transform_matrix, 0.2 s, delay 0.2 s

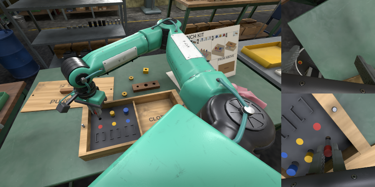R 442 -110 891, -1 1 -100, 86 50 -1, 15. L 519 206 978, -1 0 -100, 40 -92 0, 110. Base. Head -44 49. Camera 112 -54 1327, 47 -45 -75, -69 -73 0
right matrix: -0.502 0.865 -0.010 0.442 0.865 0.502 0.008 -0.110 0.012 -0.005 -1.000 0.891; gripper: 0.015
left matrix: 0.917 0.398 -0.007 0.519 0.398 -0.917 0.000 0.206 -0.006 -0.003 -1.000 0.978; gripper: 0.110
base: 0.000 0.000 0.000
head: -0.759 0.851

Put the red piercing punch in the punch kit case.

right matrix: -0.503 0.864 -0.010 0.441 0.864 0.503 0.009 -0.110 0.013 -0.004 -1.000 0.887; gripper: 0.000
left matrix: 0.917 0.399 -0.006 0.519 0.399 -0.917 0.000 0.206 -0.006 -0.003 -1.000 0.978
head: -0.757 0.850
